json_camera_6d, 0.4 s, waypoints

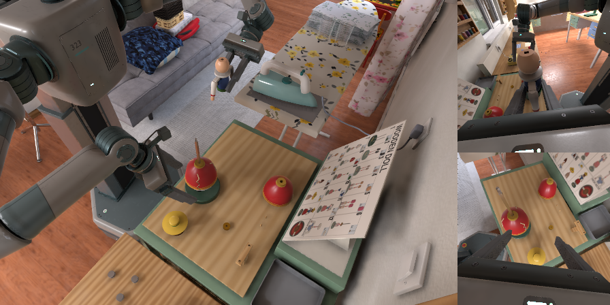R -130 86 787, 41 39 82, 41 73 -55, 117. L -20 -216 870, -48 88 -4, -83 -44 33, 38. Base. Camera 1664, 1 -61 -80
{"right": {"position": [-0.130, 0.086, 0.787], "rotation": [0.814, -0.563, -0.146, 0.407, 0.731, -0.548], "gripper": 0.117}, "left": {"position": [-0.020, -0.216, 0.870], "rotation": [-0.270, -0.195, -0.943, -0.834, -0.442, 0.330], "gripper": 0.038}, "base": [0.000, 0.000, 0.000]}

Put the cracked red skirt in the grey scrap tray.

{"right": {"position": [-0.134, 0.028, 0.837], "rotation": [0.688, -0.703, -0.179, 0.552, 0.668, -0.499], "gripper": 0.121}, "left": {"position": [-0.019, -0.217, 0.870], "rotation": [-0.269, -0.198, -0.943, -0.832, -0.445, 0.331], "gripper": 0.029}, "base": [0.000, 0.000, 0.000]}
